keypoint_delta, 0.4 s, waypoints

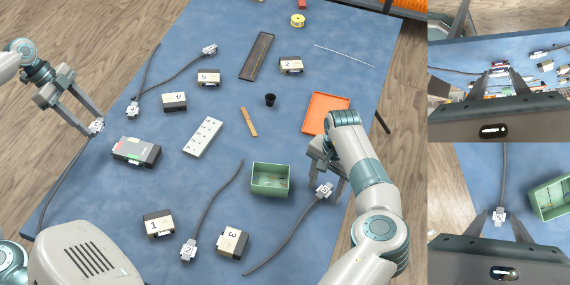R 306 1181 837, 0 100 0, -74 1 67, 66. L -321 1102 1003, 61 77 -21, 33 0 95, 59. Base. Camera 1199, 1 76 65, 100 -1 0

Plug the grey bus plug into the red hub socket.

R502500500470501525524500476 L500500500496500491503499509 B500500500
